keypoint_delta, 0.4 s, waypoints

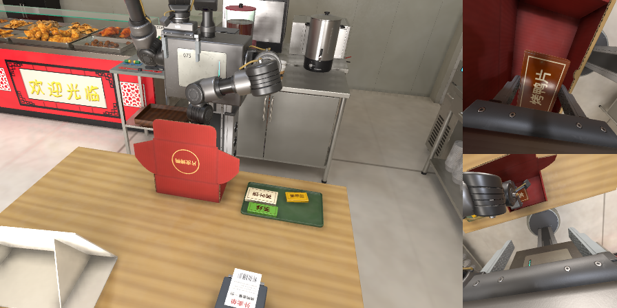R -167 347 1184, 0 100 0, -97 0 25, 110. L -93 714 1055, 0 100 0, 20 0 98, 74. Base. Camera 836, 2 54 84, 100 -4 0

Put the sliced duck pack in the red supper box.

R501500500 L468500508497500487502500511 B500500500
